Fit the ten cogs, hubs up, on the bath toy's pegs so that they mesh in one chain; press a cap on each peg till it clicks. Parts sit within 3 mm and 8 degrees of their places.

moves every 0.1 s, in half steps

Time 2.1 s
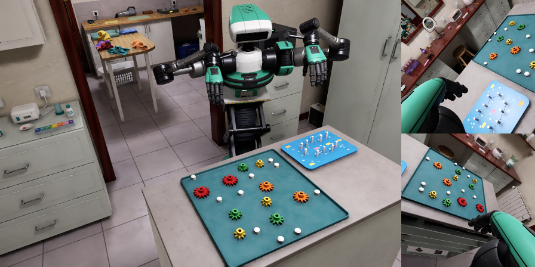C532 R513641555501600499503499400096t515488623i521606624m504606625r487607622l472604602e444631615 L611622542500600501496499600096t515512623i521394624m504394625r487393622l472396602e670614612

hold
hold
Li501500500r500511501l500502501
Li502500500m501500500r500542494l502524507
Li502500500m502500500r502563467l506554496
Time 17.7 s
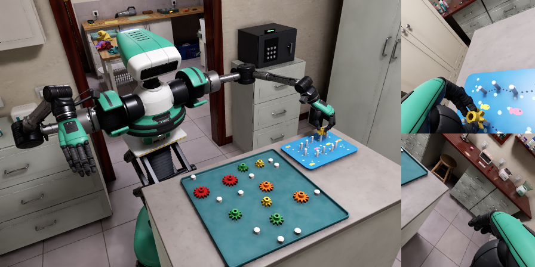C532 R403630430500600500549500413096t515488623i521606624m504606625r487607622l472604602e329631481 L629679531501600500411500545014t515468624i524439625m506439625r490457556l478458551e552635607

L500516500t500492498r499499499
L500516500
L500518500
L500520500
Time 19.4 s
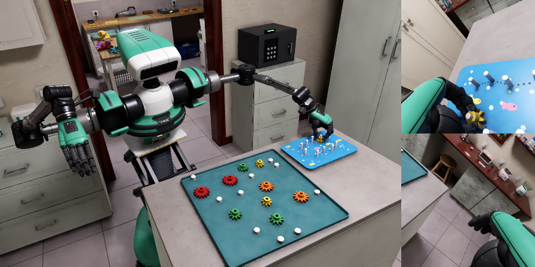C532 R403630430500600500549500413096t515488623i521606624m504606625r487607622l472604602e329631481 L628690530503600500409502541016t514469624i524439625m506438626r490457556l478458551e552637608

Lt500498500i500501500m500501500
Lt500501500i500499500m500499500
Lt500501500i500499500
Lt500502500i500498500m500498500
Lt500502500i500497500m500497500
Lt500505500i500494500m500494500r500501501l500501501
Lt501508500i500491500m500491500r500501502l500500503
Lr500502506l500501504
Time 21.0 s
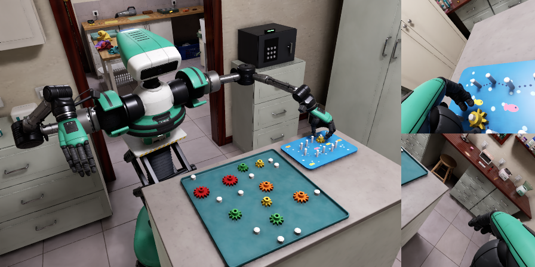C532 R403630430500600500549500413096t515488623i521606624m504606625r487607622l472604602e329631481 L628687530503600500409502541036t515479624i524428625m506428626r490460566l478461559e552636608

L486450485500504500500
L471446465502512501500
L448454439502520501500
L427468416502528501500
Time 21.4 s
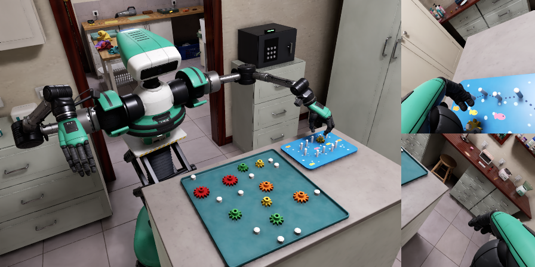C532 R403629430500600500549500413096t515488623i521606624m504606625r487607622l472604602e329631481 L620677521502600501414502550036t515479624i524428625m506428626r490460566l479461560e553636606

L413484409500532500500
L407494407500532500500
L403498412500532503500
L398498416500532503500e511500466
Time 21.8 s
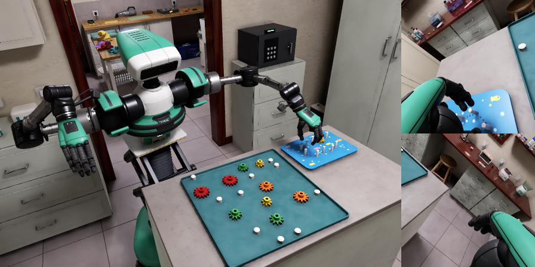C532 R403630430500600500549500413096t515488623i521606624m504606625r487607622l472604602e329631481 L601675502502600501428501569036t515479624i524428625m506428626r490460566l479461560e555636600

L392500424499532502500e509496470
L386500429500532500500e508498471
L383500437500532500500e508502471
L381500443500530503500e508502464
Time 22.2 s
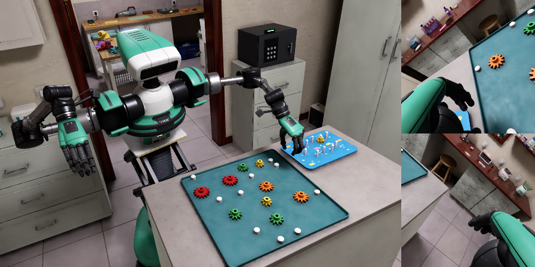C532 R403630430500600500549500413096t515488623i521606624m504606625r487607622l472604602e329631481 L577675488502600500445501584036t515479624i524428625m506428626r490460566l479461560e557636594

L378500451500528503500
L375498455499528502500
L373500462499528502500
L372500466502528501500
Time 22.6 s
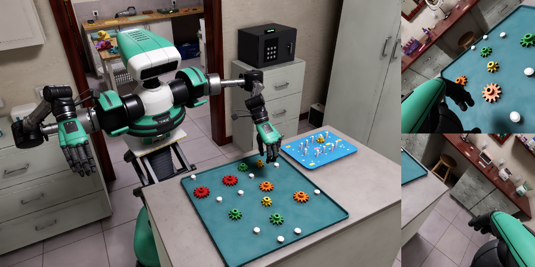C532 R403630430500600500549500413096t515488623i521606624m504606625r487607622l472604602e329631481 L550675479501600500463500593036t515479624i524428625m506428626r490460566l479461560e558637586

L373502469502528501500e504500446
R500500500 L376508471499526502500e503500448
L389518478499522502500e500504451
L407532483500518503500
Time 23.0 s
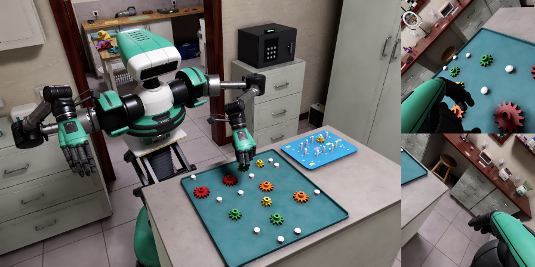C532 R403630430500600500549500413096t515488623i521606624m504606625r487607622l472604602e329631481 L526678473501600500480500598036t515479624i524428625m506428626r490460566l479461560e559638575

L432540489500514503500
L454542492499510502500
L476534495
L491524499
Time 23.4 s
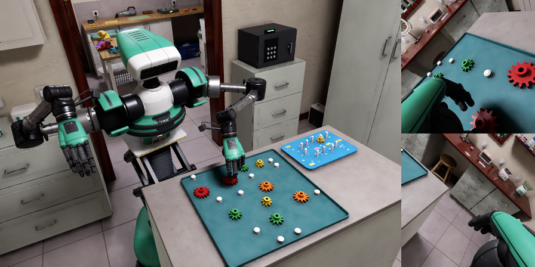C532 R403630430500600500549500413096t515488623i521606624m504606625r487607622l472604602e329631481 L517686472500600500486500599036t515479624i524428625m506428626r490460566l479461560e558641569

L497512500
L500502500
hold
hold
hold
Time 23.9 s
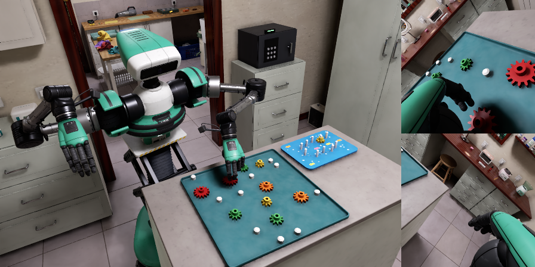C532 R403630430500600500549500413096t515488623i521606624m504606625r487607622l472604602e329631481 L517687472500600500486500599036t515479624i524428625m506428626r490460566l479461560e558642569

L502516504t500497500i500503500m500503500
L501530508t500495500i500505500m500506500
L500530507t500495500i500505500
L500518503t500496500i500505500m501506500
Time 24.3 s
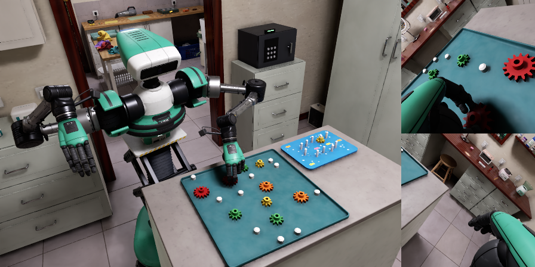C532 R403630430500600500549500413096t515488623i521606624m504606625r487607622l472604602e329631481 L517692473500600500486500599025t515474624i524433625m506433626r490460566l479461560e558644571

Lt500496500i500505500m501506500
L500502500t500496500i500505500m500506500
Lt500496500i500505500m500506500
Lt500496500i500505500m500506500
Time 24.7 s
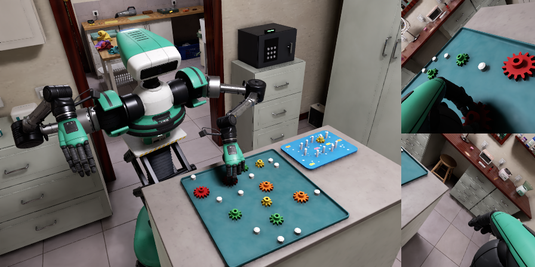C532 R403630430500600500549500413096t515488623i521606624m504606625r487607622l472604602e329631481 L517692473500600500486500599016t515470625i524439626m507440626r490460566l479461560e558644571

Lt500501500i500506500m500501499
Lt500496499i500502499m500503498l500500499
Lt501491497i499502498m499504497r500500497l500500498
Lt501491498i499500499m500503499l500500497
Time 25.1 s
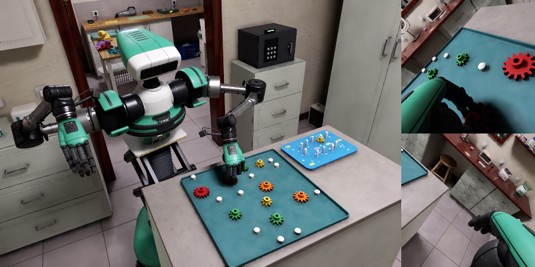C532 R403630430500600500549500413096t515488623i521606624m504606625r487607622l472604602e329631481 L517692473500600500486500599014t515470624i524441625m506441625r490460565l479461559e558644571

Li499502499r500500497
L500494500i499504499r500500497l501499498
L502486501t500494499r500500497l501499498
L506468502
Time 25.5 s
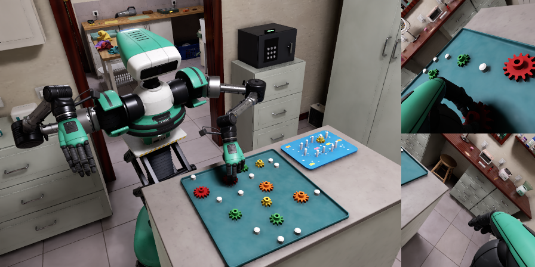C532 R403630430500600500549500413096t515488623i521606624m504606625r487607622l472604602e329631481 L518691473500600500486500599014t515469625i523440625m507441625r490460561l479460555e558644571

L518454503500498500500r500499498l500500498
L548442505500494500500
L580440508500490500500e503470534
L608448510500486500500e503474544
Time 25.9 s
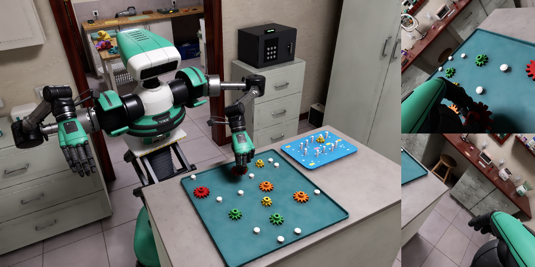C532 R403630430500600500549500413096t515488623i521606624m504606625r487607622l472604602e329631481 L530679474500600500481501598014t515469625i523440625m507441625r490459560l479460554e559639575

L626464513500482500500e500484544
L633480516502480501500e498492540
L637490518500480500500
L636498523500480500500t501492498m499504499r500499498l500499499
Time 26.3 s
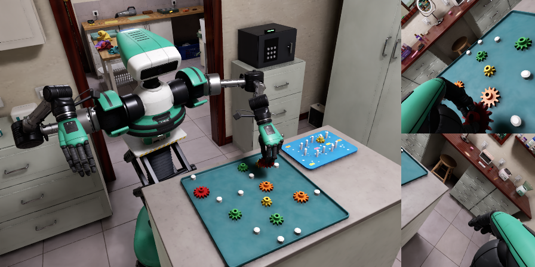C532 R403629430500600500549500413096t515488623i521606624m504606625r487607622l472604602e329631481 L554675477500600500469500595014t515469625i523440625m507441625r490459560l479460554e559637584

L635500527501480498500t501491498
L635498531501480498500t501491497i500504499r500499498l500499498
L633498538498478499500m500504498r500499498
L629500547498476499500i499505499
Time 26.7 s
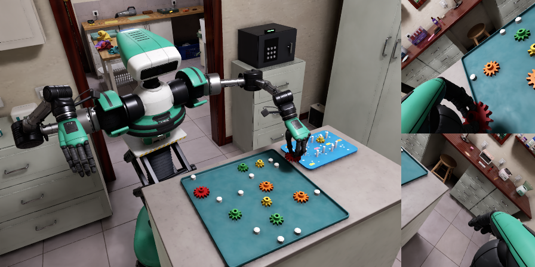C532 R403630430500600500549500413096t515488623i521606624m504606625r487607622l472604602e329631481 L586676484499600500453500588013t515468624i524440626m506442626r490457557l478459552e558637588

L626500555498476499500t500492498e497494518
L620498565501476498500e496492519
L615498576501474498500e496496519
L606500585500472500500e494496525
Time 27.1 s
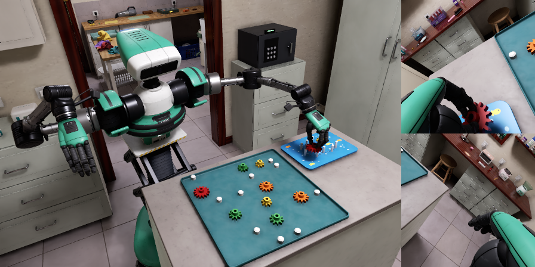C532 R403630430500600500549500413096t515488623i521606624m504606625r487607622l472604602e329631481 L611675499499600500438499578013t515469624i524440626m506442625r490457556l478459551e557636592

L598500594498472499500
L588500604500474497500
L580498608501474498500t501493498m500503499
L568502605500476500500t501494498i499504498m500502499
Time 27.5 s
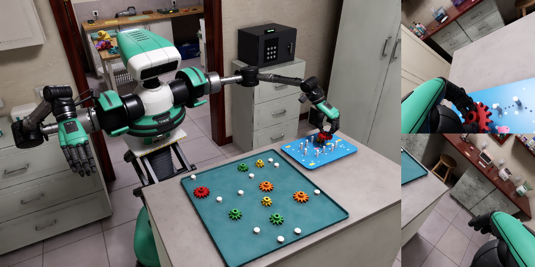C532 R403630430500600500549500413096t515488623i521606624m504606625r487607622l472604602e329631481 L629676520500600500424500565013t515469624i524440626m506442626r490457556l478459551e556636599

L556504594500478500500r500500501l501500501
L542508576501482498500t501494499
L530512558501486498500
L519516538
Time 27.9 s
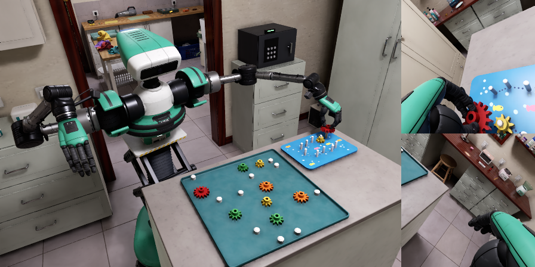C532 R403630430500600500549500413096t515488623i521606624m504606625r487607622l472604602e329631481 L637678535500600500417500556013t515469624i523440625m506442625r490457557l479459552e554636604

L511514520500496500500
L504508508
hold
hold
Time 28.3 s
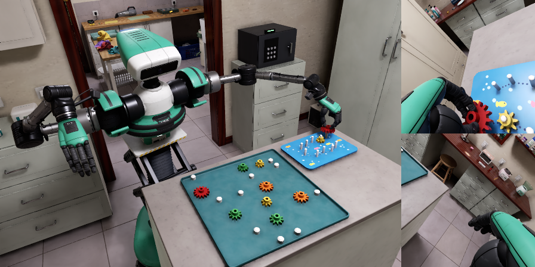C532 R403630430500600500549500413096t515488623i521606624m504606625r487607622l472604602e329631481 L638679537500600500416500555013t515469624i523440625m506442625r490457557l479459552e553636605

L497504500503498500500i500503499r500501501l500501501
L497510500506496499500
L498514499504496498500
L498516499
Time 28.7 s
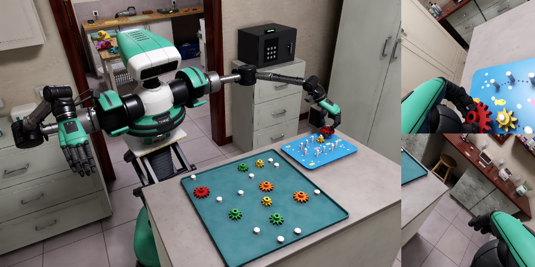C532 R403630430500600500549500413096t515488623i521606624m504606625r487607622l472604602e329631481 L638681537501600502415499553013t515469624i524440625m506441625r490458558l478460553e554636605

L500518500
L500520500
hold
hold
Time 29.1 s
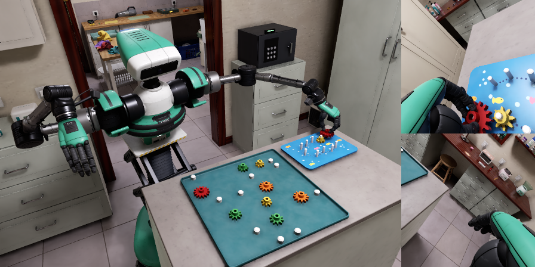C532 R403630430500600500549500413096t515488623i521606624m504606625r487607622l472604602e329631481 L638685537501600502415500553013t515469624i524440625m506441625r490458558l478460553e553637605

L499500502
hold
L500502500
L500510500
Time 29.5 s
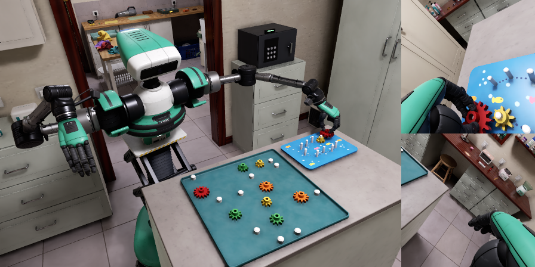C532 R403630430500600500549500413096t515488623i521606624m504606625r487607622l472604602e329631481 L638685537501600502415500553013t515469624i524440625m506441625r490458558l478460553e553637605

L498520499500498500500
L499520502
L500516500
L500512500
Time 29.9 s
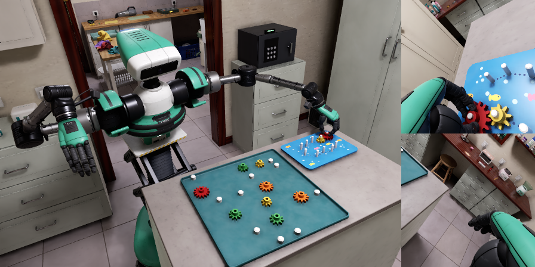C532 R403630430500600500549500413096t515488623i521606624m504606625r487607622l472604602e329631481 L638689537501600502415500552013t515469624i524440625m506441625r490458558l478460553e553637605

L498508499
hold
L500500500
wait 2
Lt500497499i499502500m500501500
Lt501500500i500500501m500500501
Lt500501500i500499500m500499500
Lt500502500i500498499m500498499
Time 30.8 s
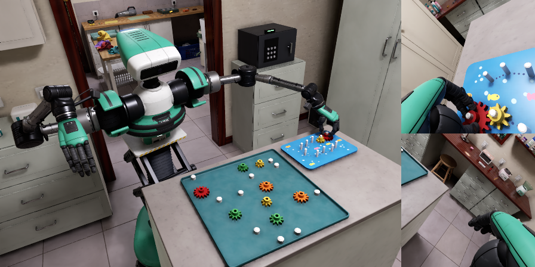C532 R403630430500600500549500413096t515488623i521606624m504606625r487607622l472604602e329631481 L638690537501600502415500552015t515470625i524439626m506441626r490458558l478460553e553637605

Lt500502500i500498499m500497499
Lt500503500i500497500m500497500
Lt500508500i500492500m500490500r500500502l500500502
Lt500508500i500491500m500490500r500502503l501502503
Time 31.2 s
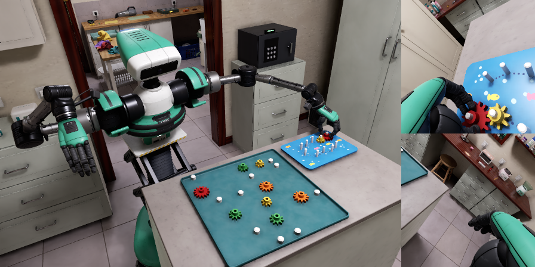C532 R403630430500600500549500413096t515488623i521606624m504606625r487607622l472604602e329631481 L638690537501600502415500552028t515476625i524433625m506433625r490459560l478460554e553637605

Lr500502504l501502503
Lt500502500r500502503l501501503
Lr500500502l500500502
Lr500500502
L500496500l500500501
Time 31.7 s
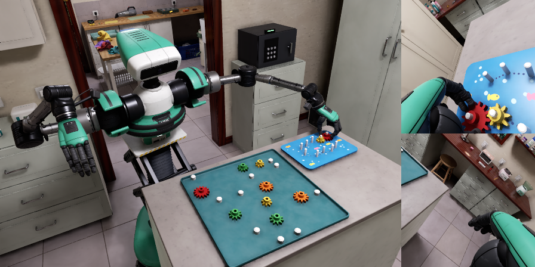C532 R403630430500600500549500413096t515488623i521606624m504606625r487607622l472604602e329631481 L638690537501600502415500552036t515479624i524428625m506428625r490460564l479461558e553637605

L500494500r500500502l500500501
L500484500l500500501
L499470502r500499501
L492456494500502500500
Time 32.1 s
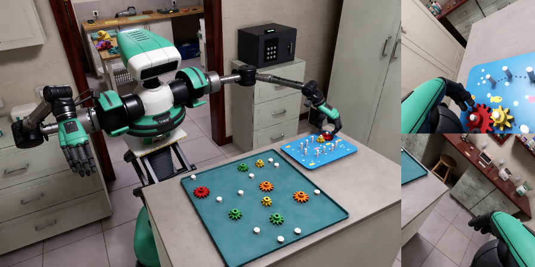C532 R403630430500600500549500413096t515488623i521606624m504606625r487607622l472604602e329631481 L638686537501600502415500552036t515479624i524428625m506428625r491460566l479461559e553637605

L475448480500506500500
L452448457500512500500
L427458436500516500500
L410474419500520503500
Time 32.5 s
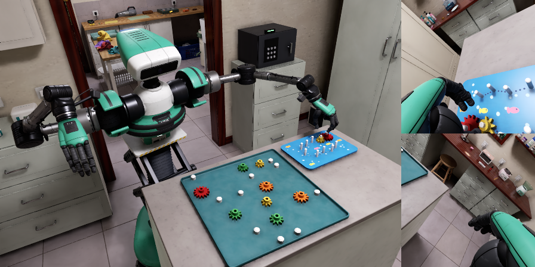C532 R403630430500600500549500413096t515488623i521606624m504606625r487607622l472604602e329631481 L626676527502600502420500560036t515479624i524428625m506428625r491460566l479461559e553636606

L402488414500524503500
L401498411499524502500
L401500411499524502500e509500480
L400500410499524502500e512498469
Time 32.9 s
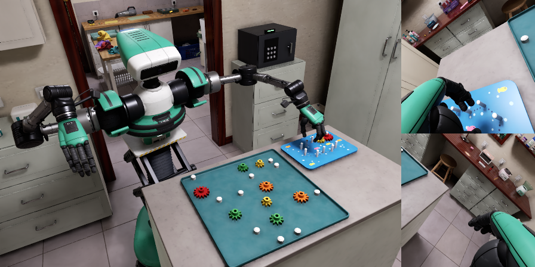C532 R403630430500600500549500413096t515488623i521606624m504606625r487607622l472604602e329631481 L605676508501600502431500573036t515479624i524428625m506428625r491460566l479461559e554636603

L400498410499524502500e513500465
L400500412500524503500
L400500412499524502500
L401500411499524502500
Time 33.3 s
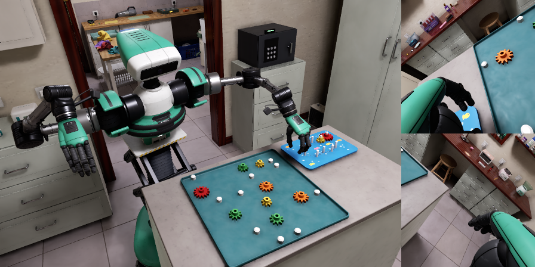C532 R403630430500600500549500413096t515488623i521606624m504606625r487607622l472604602e329631481 L584676489501600501445499584036t515479624i524428625m506428625r491460566l479461559e557636594

L401498411500524500500
L401500411500522500500e510502424
L400502412499522502500e505500423
L408508418499522502500e502504428
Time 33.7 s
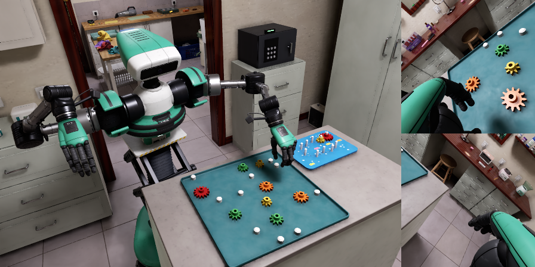C532 R403630430500600500549500413096t515488623i521606624m504606625r487607622l472604602e329631481 L564676471500600501460499591036t515479624i524428625m506428625r491460566l479461559e559637579

L420524429499520502500e497510434
L439538444497514500500
L458544463497510500500
L475542480
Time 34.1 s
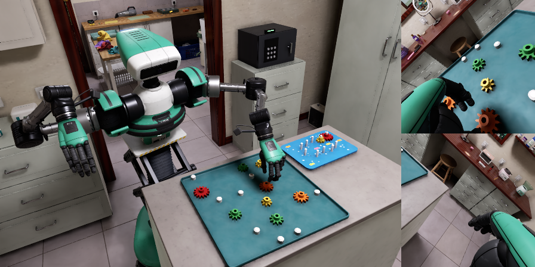C532 R403630430500600500549500413096t515488623i521606624m504606625r487607622l472604602e329631481 L552684460500600501469499595036t515479624i524428625m506428625r491460566l479461559e558640568

L490530493
L497518498
hold
hold
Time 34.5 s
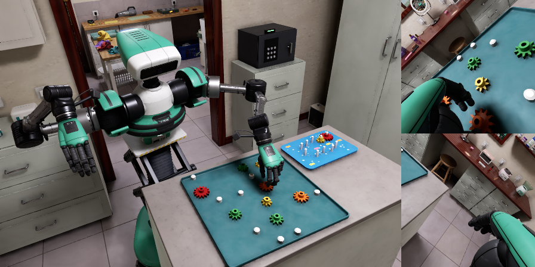C532 R403630430500600500549500413096t515488623i521606624m504606625r487607622l472604602e329631481 L551687459500600500469500595036t515479624i524428625m506428625r491460566l479461559e558642567

hold
hold
L500514503t500497500i500502500m500502500
L501530506t500494500i500504500m500505500
L501530506
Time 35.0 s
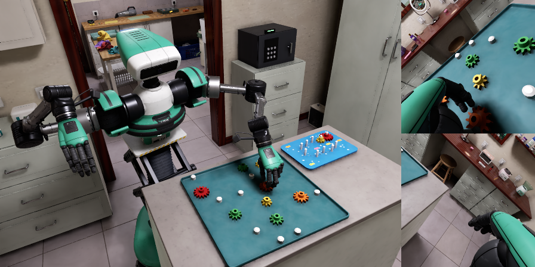C532 R403630430500600500549500413096t515488623i521606624m504606625r487607622l472604602e329631481 L551690460500600500469500595031t515476625i524430625m506430625r491460566l479461559e558643567

L500518503t500495500i500504500m500505500
L500506500t500495500i500504500m500505500
Lt500495500i500504500m500505500
Lt500496500i500504500m500505500
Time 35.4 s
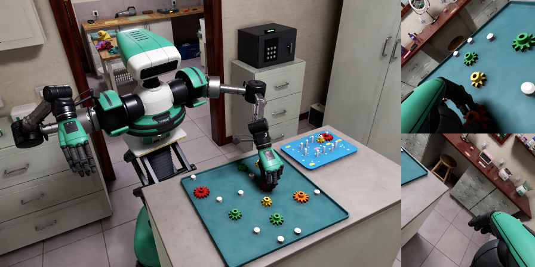C532 R403630430500600500549500413096t515488623i521606624m504606625r487607622l472604602e329631481 L551693460500600500469500595018t515470625i524436625m506437625r491460566l479461559e558644568

Lt500495500i500504500m500505500
Lt500500499i500504500m501500500
Lt500500499i499504500
Lt500498499i499500500m500502499
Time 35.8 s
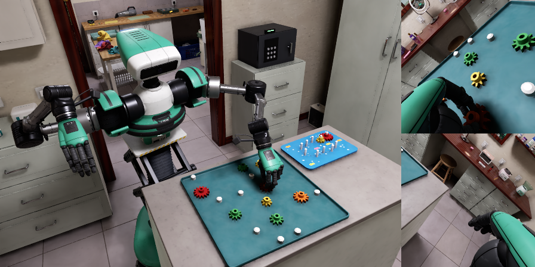C532 R403630430500600500549500413096t515488623i521606624m504606625r487607622l472604602e329631481 L551692460500600500469500595016t515470624i524439625m507438626r491460566l479461559e558644568

Lt500492499i499500500m499504499r500500499l500499500
Lr500500497l500499498
L500494500i500502499l501500497
L502486501i500503499m500504498r500500497l501500497
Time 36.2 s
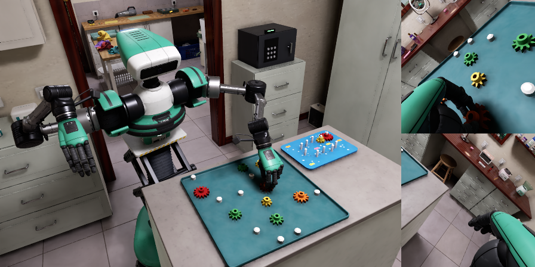C532 R403630430500600500549500413096t515488623i521606624m504606625r487607622l472604602e329631481 L551692460500600500469500595014t515468625i524439625m506438626r491460563l479461557e558644568

L504470505r499500497
L509454511t500493498l500499498
L526440528500498500500r500499497l500499498
L549436549500494500500
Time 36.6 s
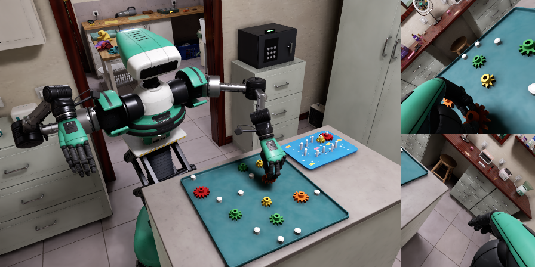C532 R403630430500600500549500413096t515488623i521606624m504606625r487607622l472604602e329631481 L554684463500600500468500595014t515468625i524439625m506439625r490459560l479460554e558641571

L570446571500490500500m500505499r500499498l500499498e504474567
L582466588500488500500t500492498i499503499m500505498r500499498e499478580
L589482595500488500500i499504499m500506498l500499498
L591492596500488500500r500499498
